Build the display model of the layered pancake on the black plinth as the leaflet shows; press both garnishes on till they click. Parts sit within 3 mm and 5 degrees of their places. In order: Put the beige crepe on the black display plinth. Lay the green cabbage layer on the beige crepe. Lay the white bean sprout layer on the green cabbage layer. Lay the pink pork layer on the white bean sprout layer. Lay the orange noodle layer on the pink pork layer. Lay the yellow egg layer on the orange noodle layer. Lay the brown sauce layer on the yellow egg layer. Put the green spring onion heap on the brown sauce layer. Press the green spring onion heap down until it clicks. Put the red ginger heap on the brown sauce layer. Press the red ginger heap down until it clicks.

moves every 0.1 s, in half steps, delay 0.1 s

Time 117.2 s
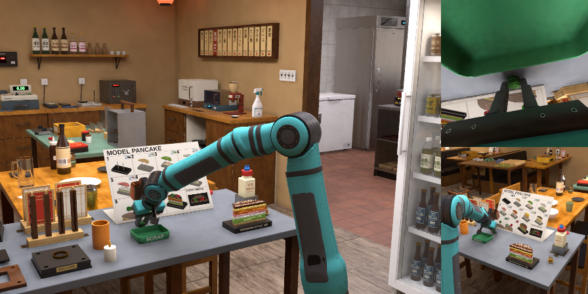C511 R423662687465577553417500445024

R540362498
R573360498500504500500
R609380497500504500500
R644412495500506500500
R667444495500506500500
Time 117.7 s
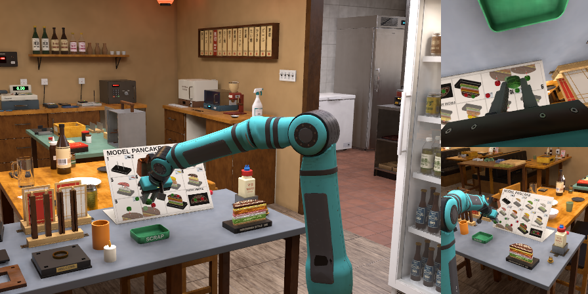C511 R433638687466577554416500446024

R680466495500506500500
R685480495500506500500
R685484496
R687486496500506500500
R687486495
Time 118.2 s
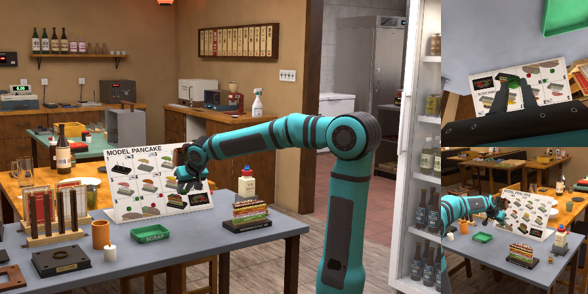C511 R467630687467577555414499449024

R684488494501506498500
R679492495501506498500
R663502496
R642514497
R609528497499504497500
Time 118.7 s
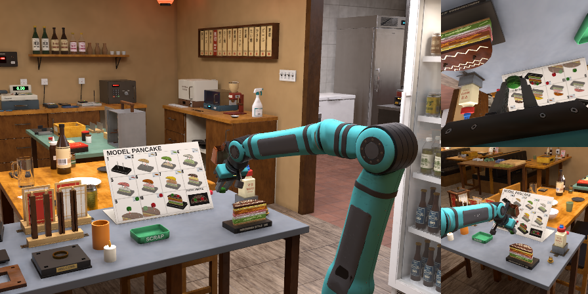C511 R502629686469577556412499452024

R572538498
R539538499
R519526499
hold
hold
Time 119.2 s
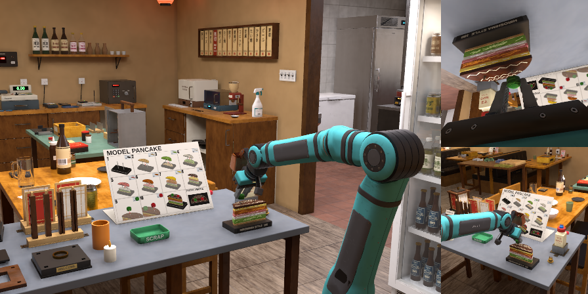C511 R517635686470577556412500453024

hold
hold
R499502497502500501500
R496508495
R497512494
R498514495502500501500
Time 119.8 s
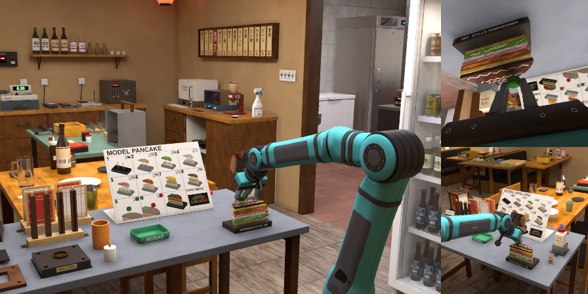C511 R517636686470577556412500453024

R501514498
R501512498
R500508500
R501504498
hold
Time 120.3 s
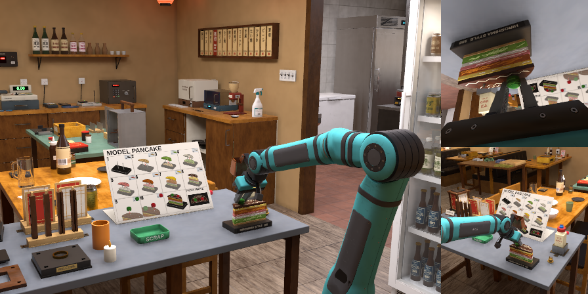C511 R516639686470577557412500453024

hold
hold
R501500498500500500512
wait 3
R501494498
R501484498
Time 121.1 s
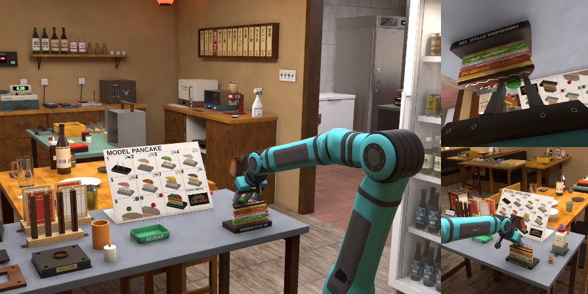C511 R516640686470577557412500453036

R501474498
R501466498
R501466498
R501474498499500502500
hold
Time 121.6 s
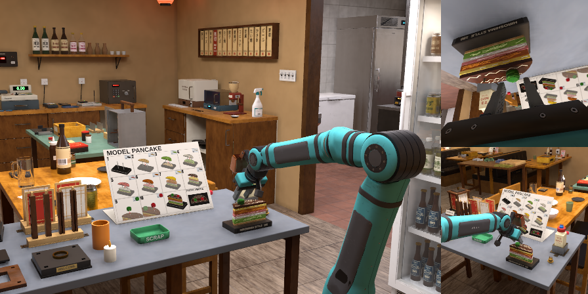C511 R516635685470576557412500453036

hold
hold
hold
R501498498501500498464
R501500498
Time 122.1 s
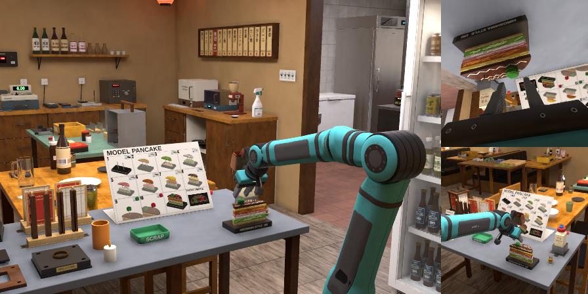C511 R517634685469577556412499453036

R501504498
R501508498
R500514500
R499520502
R498524504
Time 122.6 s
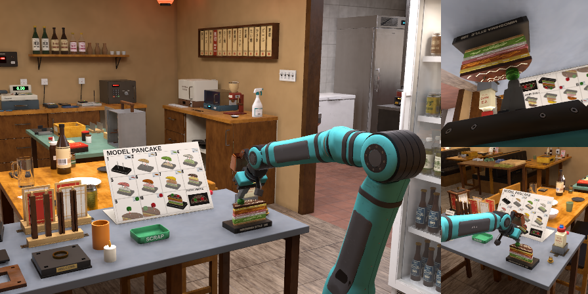C511 R516635686470577557412500453000

R497532505
R497536505
R496538507
hold
hold
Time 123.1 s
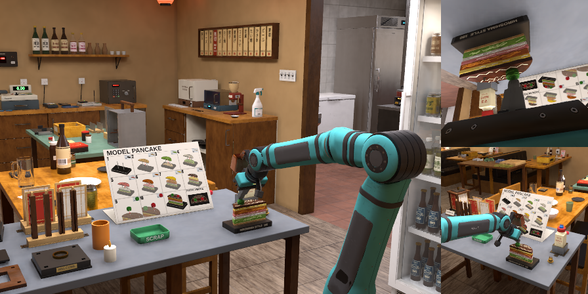C511 R517635686469575558412500453000

R498526504
R500512500
R501498498
R502484496
R502482496
hold
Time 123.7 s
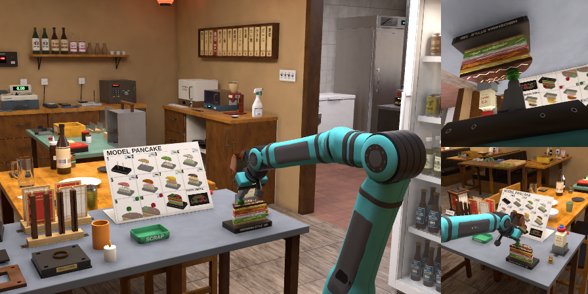C511 R517635686470576557412500453000

hold
hold
hold
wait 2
R502480501500500500540
R500466509500500500540
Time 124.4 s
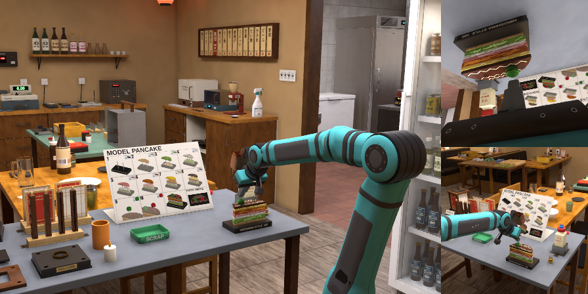C511 R517634685470577557412500453000

R493466539500500500540
R482480572
R474494613
R467500643
R470496663
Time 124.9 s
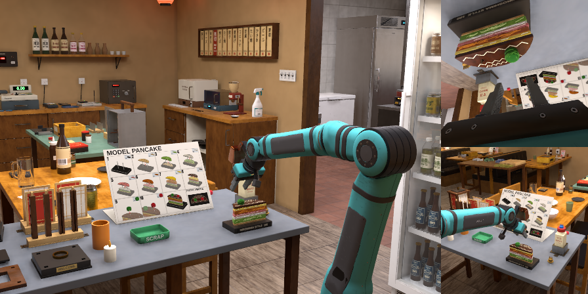C511 R514629695470577556412500453046

R473490671
R479480675
R482474674
R481474676
R480480675
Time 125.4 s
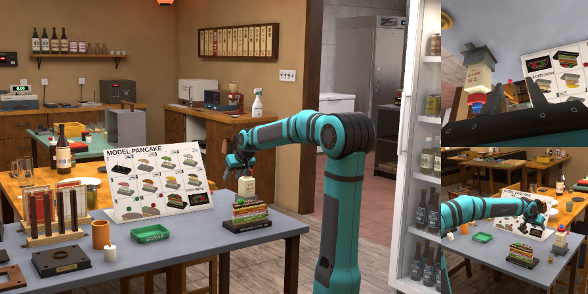C511 R509627728470577556412500453046

R471494673504502502500
R463514671504506502500
R454538664505512503500
R448558656505516503500
R444576640507516504500
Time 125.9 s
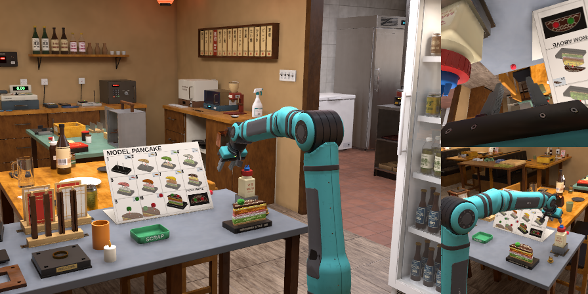C511 R503628763471577557411500455046

R445590622505514503500
R451594596
R462592571
R474580543
R486564525
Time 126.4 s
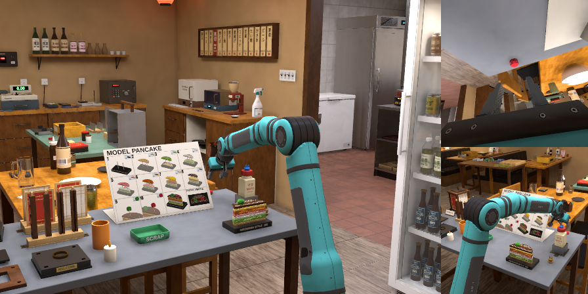C511 R493645786475575561407499463046

R494540510
hold
hold
hold
hold
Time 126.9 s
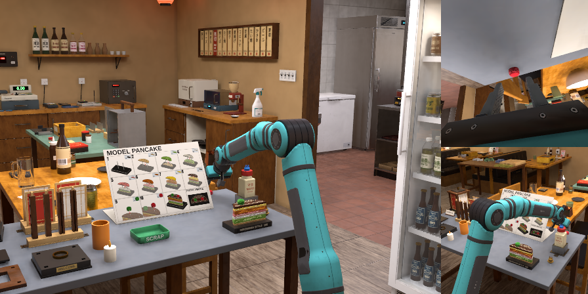C511 R491654790475575562407499463046

hold
hold
R499496497
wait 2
R494512509
R489528522503500499500
R485542533
R485544537
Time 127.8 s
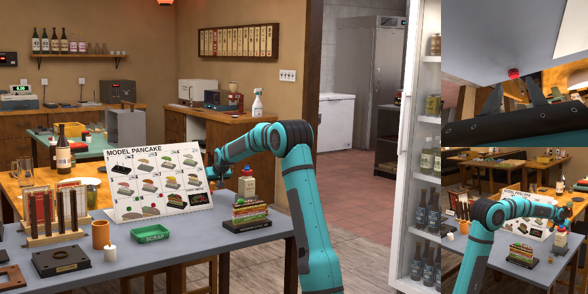C511 R490656791475574562407500463046

R487538532
R490528524
hold
hold
hold
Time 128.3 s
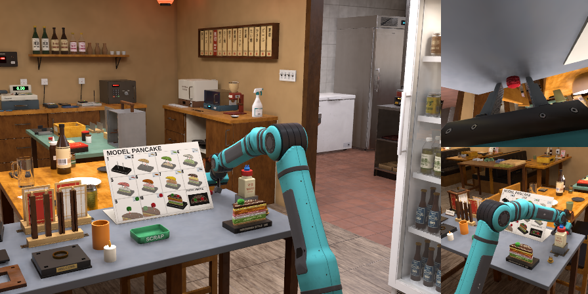C511 R488663797475574562407500463046

R500498500
hold
hold
R501496498500500500460
R501496498500500500460
R501496498500500500460
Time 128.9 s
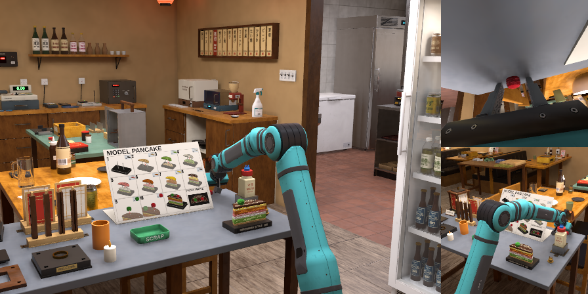C511 R488663797475574562407500463034

R501498498500500500475
R501494498
R501474498
R501446498
R504410495
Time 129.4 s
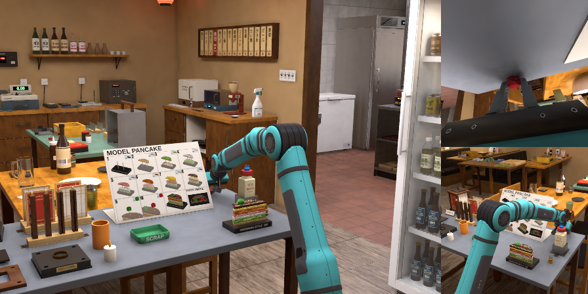C511 R488662797475574562407500463025

R508380490
R516358481
R524346471
R539348451
R554360429
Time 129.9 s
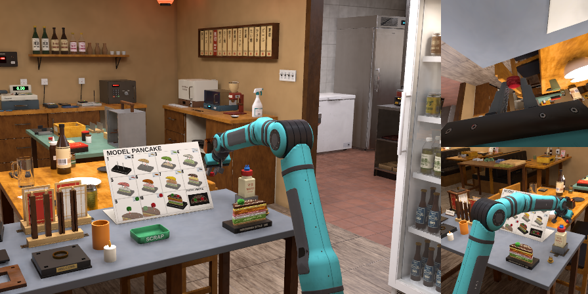C511 R490638794475574562407500463025

R569388403
R579418383
R578454363
R572482352
R559504342
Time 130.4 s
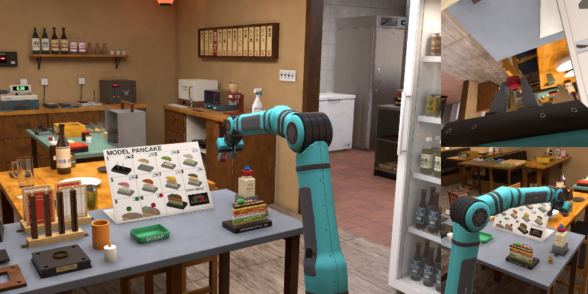C511 R504619774475574563407500463025

R543518338
R530528333
R522534332
R522536332
R525536334
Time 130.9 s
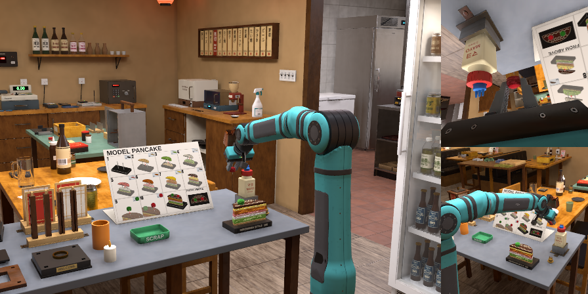C511 R512624742475574563407500463025

R535532335
R546528340
R558524349
R564520360
R563520379
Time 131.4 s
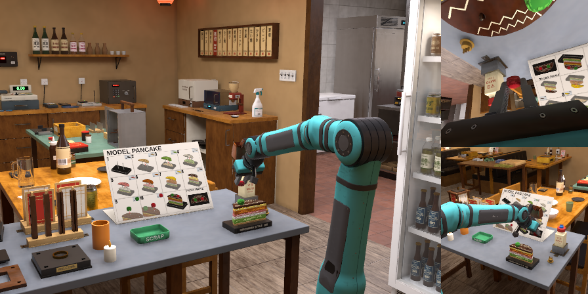C511 R520630711475574563407500463025

R558518398
R544522427
R533524451
R519520473
hold
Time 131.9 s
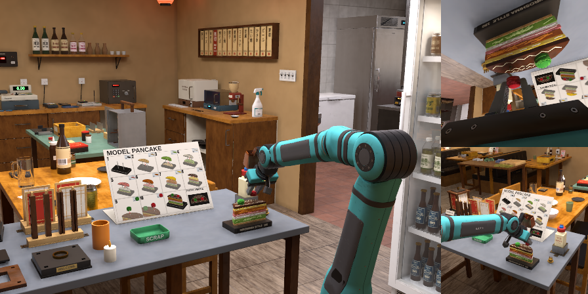C511 R529634694475574562407500463025

R505504493
hold
R501498498
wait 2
R499500497
R499504497
R499508497
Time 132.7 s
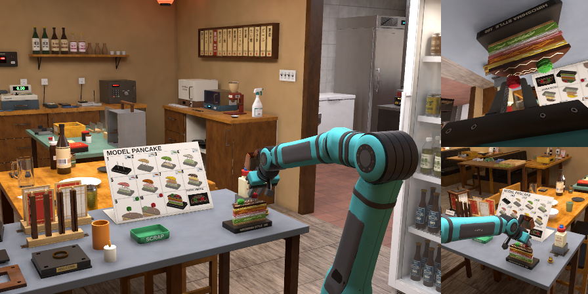C511 R530636693475574562407500463025

R501512498
R501514498
R501514498
hold
hold
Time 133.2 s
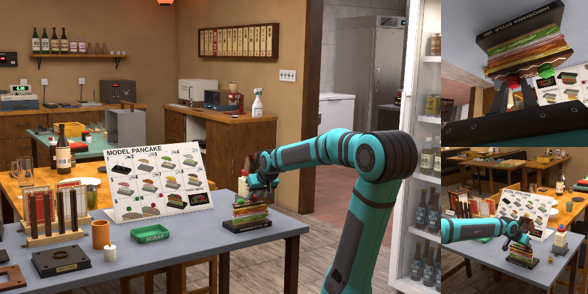C511 R530638693475574562407500463025

hold
hold
R501498498502502501512
hold
hold
R501498498500500500500
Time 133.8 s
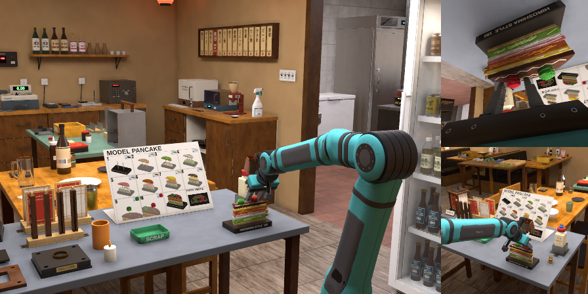C511 R530639693476574563407500464037

R501496498
R501486498
R501474496
R503466497
R503466497
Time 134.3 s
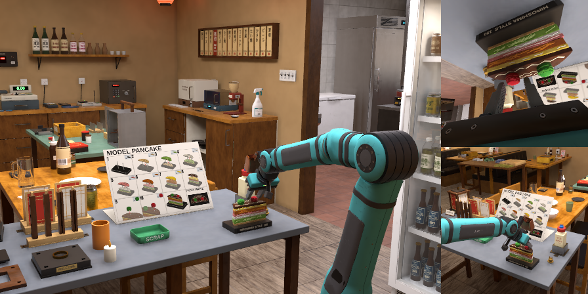C511 R530637693476574563407500464037

R501474498
hold
hold
hold
hold
R503502499499498502463
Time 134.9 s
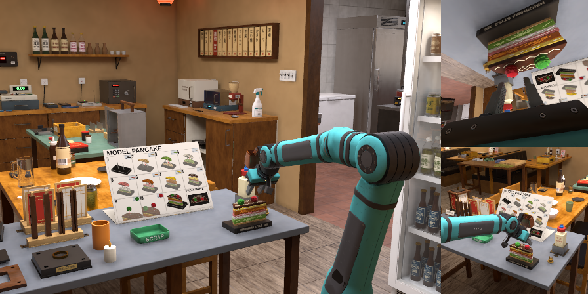C511 R530633693476574563407500464037

R503504499
R503508499
R501510498
R500514500
R499520502
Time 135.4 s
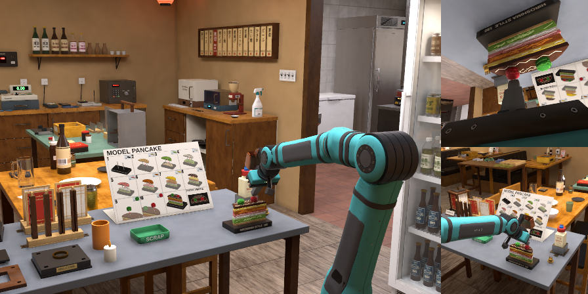C511 R530635693475574562407499463000

R499524504
R497532507
R497538507
R496540509
hold
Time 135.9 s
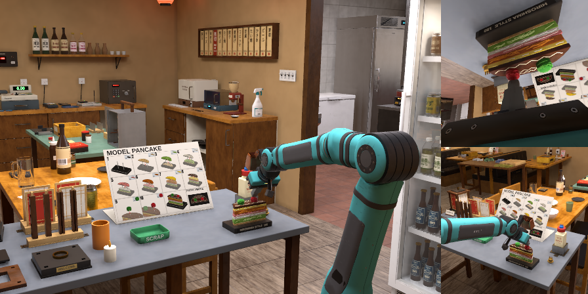C511 R530635693474573564407499463000

R496538509
R498526506
R499514502
R500498500
R501486498
R501484498
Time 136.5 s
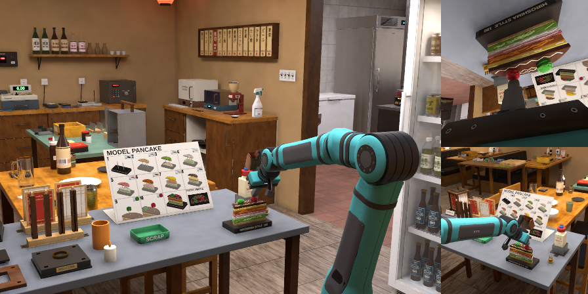C511 R530635693474573563407499463000

R501484496
hold
R501494496
hold
hold
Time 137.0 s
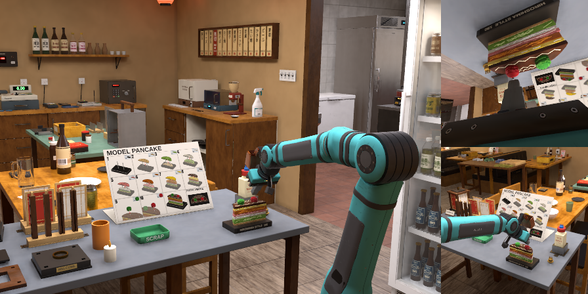C511 R530634693475574562407499463000

R503478493500500500540
R506454485500500500540
R509422478500500500540
R512400470502500501540
R517396457502500501536
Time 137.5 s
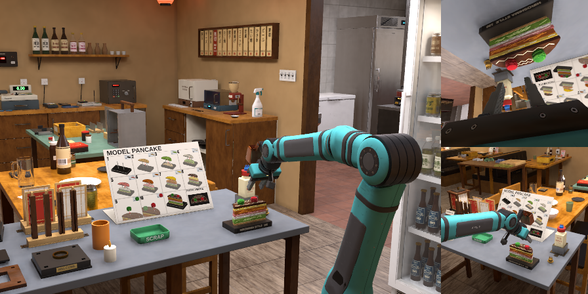C511 R531626691475574562407499463050

R522406444
R528426431500500500500
R529448428
R525478439
R518502455
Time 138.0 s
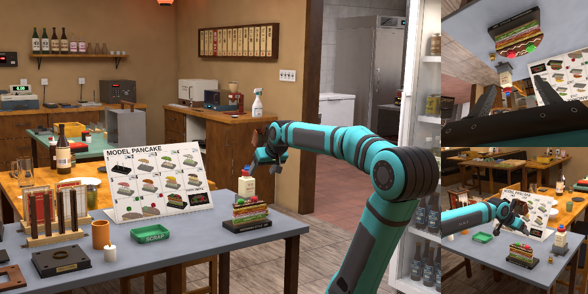C511 R535611680474574562407499463076

R510512476
hold
hold
hold
hold
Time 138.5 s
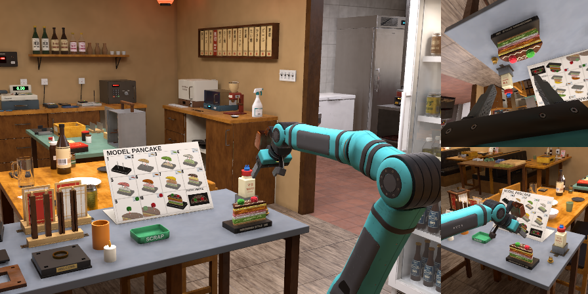C511 R537612675474574562407499463076

hold
hold
hold
R500500500
hold
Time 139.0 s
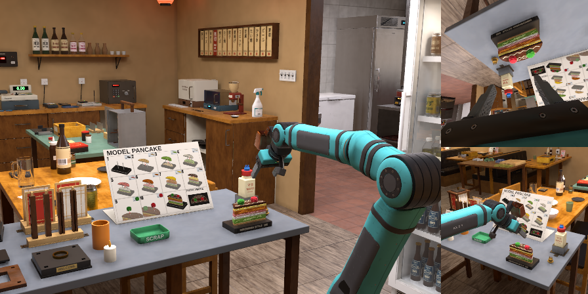C511 R537612675474574562407499463076

hold
hold
hold
hold
hold
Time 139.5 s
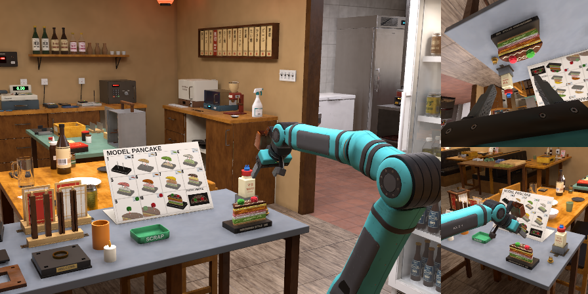C511 R537612675474574562407499463076

done
